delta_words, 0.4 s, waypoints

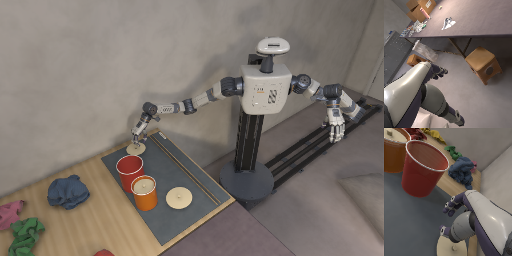R -340 1101 1252, 1 99 -11, -73 -7 -68, 27, tips 15 26 124, 23 68 126, 6 68 125, -10 40 66, -21 39 60. L 698 911 1090, 0 100 0, -4 0 100, 96, tips 15 12 123, 21 -106 124, 4 -106 125, -13 -107 122, -28 -104 102. Base. Camera 1253, -1 62 78, 100 2 0

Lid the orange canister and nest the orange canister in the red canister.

R left 55 down 74 away 82 tipaway 6 cw 5t500500500i501499500m500500500r500500500l500500500 L right 0 B500500500
